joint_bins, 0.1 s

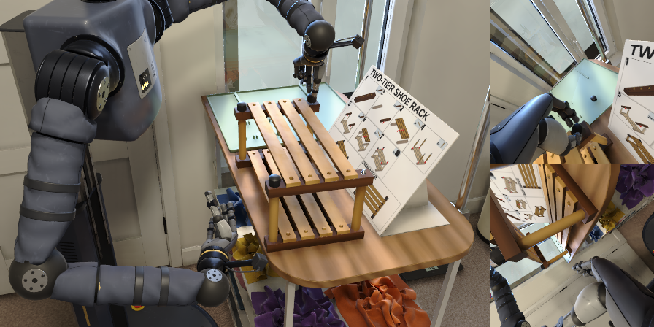R joints -14 32 -14 99 120 -79 55, 291 -99 128, -30 77 56, 24 63 -74, 96, tips 15 -12 123, 21 106 124, 4 106 125, -13 107 122, -28 104 102. L joints 103 45 -115 104 81 -107 157, 492 319 219, 1 1 -100, 19 -98 -1, 17, tips 15 -31 124, 24 -63 126, 7 -63 125, -10 -40 66, -21 -39 59. Torso joints 817. Base. Camera 461 -967 806, -10 83 -55, 99 12 -1

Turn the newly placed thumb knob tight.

128 128 128 127 128 128 128 255 128 128 128 128 128 128 128 128 128 128 128 128 128 128 128 128 127 128 127 128 128 128 45 128 128 128 128 128 128 128 128 128 128 128 128 128 128 128 128 128 128 128
